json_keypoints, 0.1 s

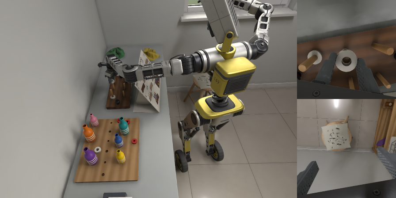R 498 -239 362, 0 0 -100, 0 100 0, 110. L 417 631 130, 13 16 -98, 79 -62 0, 38. Base. Camera -667 603 1003, 67 -15 -73, -27 -96 -5
{"right": {"points": [498.3, -238.7, 482.3, 498.4, -303.7, 362.3, 498.4, -173.7, 362.3]}, "left": {"points": [401.6, 611.7, 247.9, 440.2, 613.3, 130.6, 394.5, 649.0, 130.4]}, "base": [0.0, 0.0, 0.000]}

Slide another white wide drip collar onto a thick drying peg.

{"left": {"points": [402.3, 611.1, 242.9, 426.0, 624.4, 125.5, 410.2, 636.7, 125.5]}}
